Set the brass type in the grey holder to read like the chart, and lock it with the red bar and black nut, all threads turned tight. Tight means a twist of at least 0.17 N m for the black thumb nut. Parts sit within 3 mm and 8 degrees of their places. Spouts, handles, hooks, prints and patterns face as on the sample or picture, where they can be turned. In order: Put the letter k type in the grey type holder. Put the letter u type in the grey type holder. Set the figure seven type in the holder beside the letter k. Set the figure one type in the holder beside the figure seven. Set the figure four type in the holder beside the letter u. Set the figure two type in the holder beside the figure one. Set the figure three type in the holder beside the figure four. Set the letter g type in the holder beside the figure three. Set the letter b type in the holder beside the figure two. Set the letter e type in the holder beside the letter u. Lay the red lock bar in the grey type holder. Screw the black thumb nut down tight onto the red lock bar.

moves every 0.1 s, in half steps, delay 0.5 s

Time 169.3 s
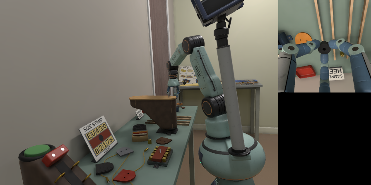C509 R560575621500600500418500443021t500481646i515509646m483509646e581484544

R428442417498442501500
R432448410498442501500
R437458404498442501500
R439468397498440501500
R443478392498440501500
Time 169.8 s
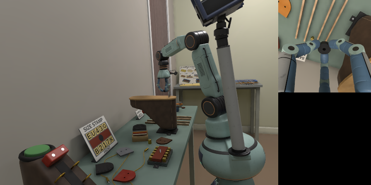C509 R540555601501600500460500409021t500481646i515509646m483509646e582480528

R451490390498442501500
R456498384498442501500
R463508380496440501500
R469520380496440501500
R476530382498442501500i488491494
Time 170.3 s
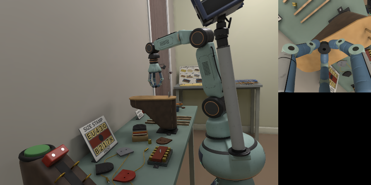C509 R523544575501600501514500401021t500481646i515509646m483509646e586478517

R484538381498442501500
R491544382496440501500
R498552385496442501500
R504558390498442501500
R506562391498442501500t500511495i486492493m511492494
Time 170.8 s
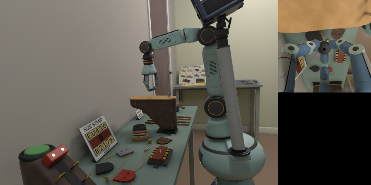C509 R514545543501600501564500423021t500481646i515509646m484509646e593476512

R509564393497442499500
R511568392497444499500
R511570394497450499500
R512574396496456501500
R510584403496464501500
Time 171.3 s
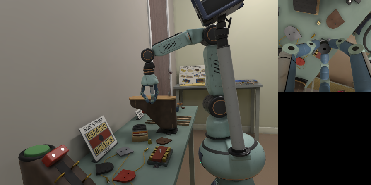C509 R513558512500600502595500469021t500481646i516508647m484509646e597476514

R510596411497472499500
R508600431497482499500
R505596455498490501500
R503580476
R503554491
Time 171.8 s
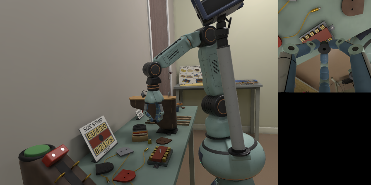C509 R516577484500600501599499516021t500481646i515509647m483509646e589477514

R501530497
R500512500498500501500t500510496i489492494m510494495
Rt500508497i491493496m508496497
hold
hold
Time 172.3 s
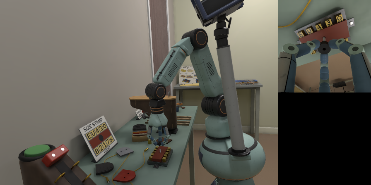C509 R517600470501600502596499528021t500481646i515509647m483509646e573481505

R500502500501500502500m508495496
R499504503501500504500
R499504503
R498504501501500502500
R498506501
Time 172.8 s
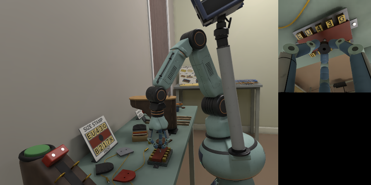C509 R517602470501600501596499528021t500481646i516509647m483509646e571481504

R500506500
R500506500
R500510500t500509496i490493494m508494496
R500500500t500510495i488493493m509494495
Rt500511495m510494495
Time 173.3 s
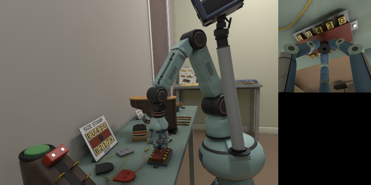C509 R517604470498600501596501528021t500481647i516509647m483509646e571481504

hold
Ri489492494
hold
hold
R500494500
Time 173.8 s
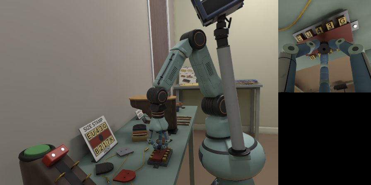C509 R517604470498600501596501528021t500481646i515509646m483509646e570482504

R502490499
hold
R500498500
hold
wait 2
R501502502
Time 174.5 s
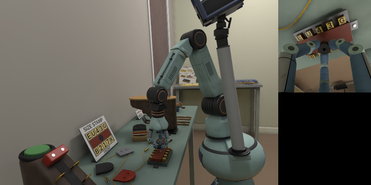C509 R517603470498600501596501528021t500481646i515509646m483509646e571481504

R499504503
R498506501
R500506500
R500504500
R500504500
R500508500
R500510500
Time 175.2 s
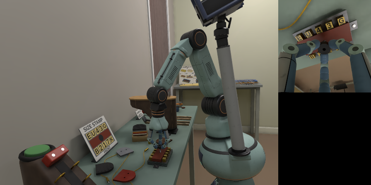C509 R517603471498600501596501528021t500481646i515509646m483509646e571481504

R500500500t500512495i488491493m512493495
hold
hold
hold
hold
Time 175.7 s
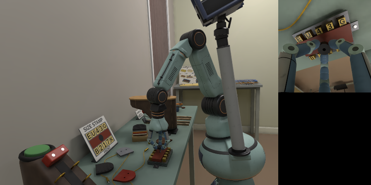C509 R517604470498600501596501528021t500481646i515508646m483509645e570482504

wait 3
R502500499
R500498500
R499498503
hold
R502496499
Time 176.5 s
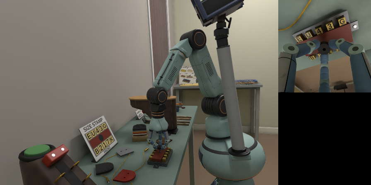C509 R517604470498600501596501528021t500481646i515508646m483509646e570482504

hold
R501500497
hold
R500502500
R500502500
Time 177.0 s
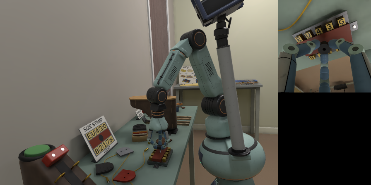C509 R517604471498600501596501528021t500481646i515508646m483509646e570482504

R500502500
R500502500
R500502500
R500502500
R500504500
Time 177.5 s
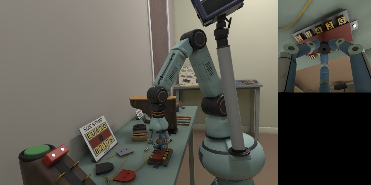C509 R517604470498600501596501528021t500481646i515508646m483509646e571481504

hold
R501502502
R500498500
R497498497
hold
R498498501
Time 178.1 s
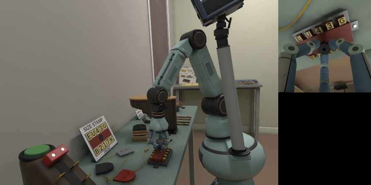C509 R517604470498600501596501528021t500481646i515508646m483509646e570482504

R499498503
hold
hold
R500502500
hold
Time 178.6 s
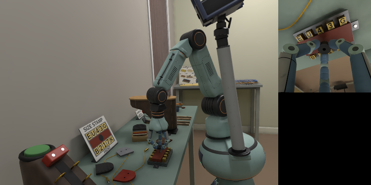C509 R517604470498600501596501528021t500481646i515508646m483509646e570482504

R500502500
R500502500
R500502500
R500504500
hold
R500502500
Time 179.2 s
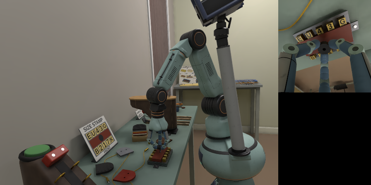C509 R517604470498600501596501528021t500481646i515508646m483509646e570482504

R500500500
R501498502
hold
R501498504
R501496504
hold
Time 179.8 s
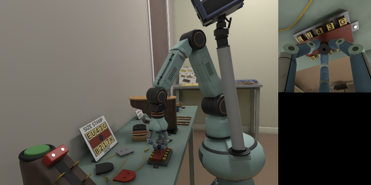C509 R517604470498600501596501528021t500481646i515508646m483509646e570482504

R500500500
R500502500
R500502500
R500502500
R500502500
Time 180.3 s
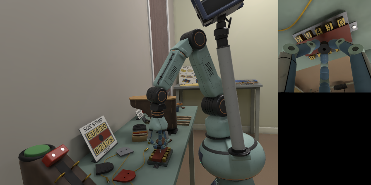C509 R517603471498600501596501528021t500481646i515508646m483509646e571481504

R500504500
hold
hold
R499502498
R501500497
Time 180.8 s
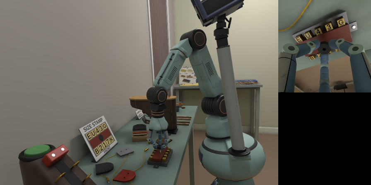C509 R517604471498600501596501528021t500481646i515508646m483509646e571481504

R504498499
hold
R504498499i488492494m512492494
R503498497
hold
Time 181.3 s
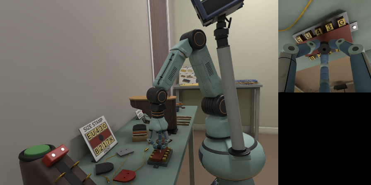C509 R517604471498600501596501528021t500481646i515508646m483509646e570482504

hold
R500502500t500509496i492494496m508495496
hold
R500502500
R500502500
